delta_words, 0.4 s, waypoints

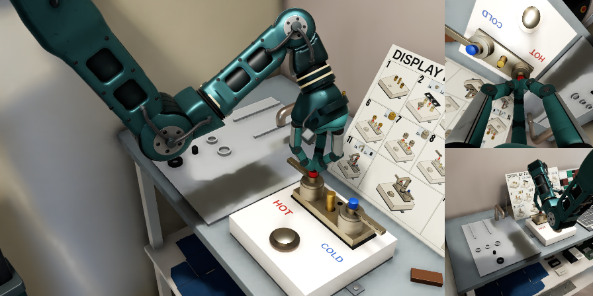R 148 554 700, 1 100 1, -63 0 78, 0, tips 0 -8 153, 7 4 153, -7 4 153. Base. Camera 693, -2 59 80, 100 4 0

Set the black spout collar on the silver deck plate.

R up 1 tipaway 0 open 1t500505498i493496497m506497497 B500500500
